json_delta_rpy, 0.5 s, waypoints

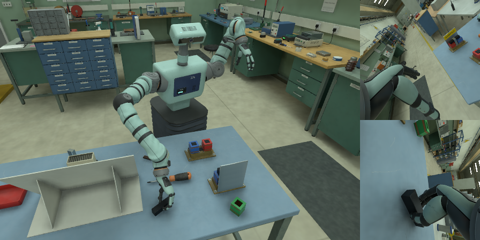R 656 -440 19, 11 -44 -89, 97 23 0, 20, tips 13 24 103, 18 56 105, 3 57 104. L 347 209 381, 0 0 -100, -100 0 0, 81, tips 13 10 103, 18 -89 104, 3 -90 105. Base. Camera 1166 -634 778, -73 40 -55, 49 87 -1

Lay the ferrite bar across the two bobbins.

{"right": {"position": {"x": -0.4, "y": 0.6, "z": 13.8}, "grip": 0.05, "thumb": {"thumb_x": 0.9, "thumb_y": 16.1, "thumb_z": -4.7}, "index": {"index_x": -1.0, "index_y": -12.0, "index_z": -3.0}, "middle": {"middle_x": 0.0, "middle_y": -5.0, "middle_z": 0.0}}, "left": {"position": {"x": 0.2, "y": 0.1, "z": -0.1}}, "base": {"forward": -0.1, "left": -0.1, "turn_left": 0.0}}
